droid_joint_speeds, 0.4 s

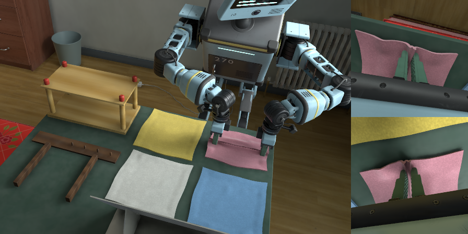R joints 124 8 -94 77 89 -86 -21, 562 3 16, 1 -1 -100, -100 0 -1, 9. L joints 125 39 -95 94 89 -85 -34, 562 202 16, 0 0 -100, 100 0 0, 9. Torso joints 263. Base. Camera 1588 49 981, -75 -16 -65, -27 96 7

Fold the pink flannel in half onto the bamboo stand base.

[0.05, 0.02, 0.04, 0.04, 0.03, -0.06, 0.02, 0.94, 0.05, 0.01, 0.04, 0.03, 0.04, -0.07, 0.01, 0.94, 0.000, 0.000, 0.000, 0.000]
